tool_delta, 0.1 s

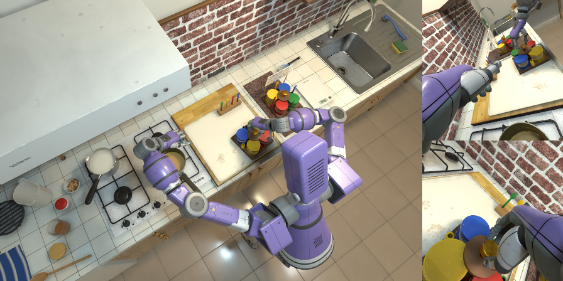R 248 1270 600, 0 100 0, -76 0 65, 27, tips 13 25 124, 24 67 125, 6 67 125, -10 44 55. L -158 1112 446, 8 100 5, -64 9 -77, 0, tips 65 -95 80, 23 -80 105, 5 -84 111, -13 -79 106. Base. Camera 1411, 1 92 40, 100 -1 0

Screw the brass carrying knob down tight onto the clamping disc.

R500500500500500505485t513527491i498487496m499488495r500500500 L500500500t500500500i500499500m500499500r500500500
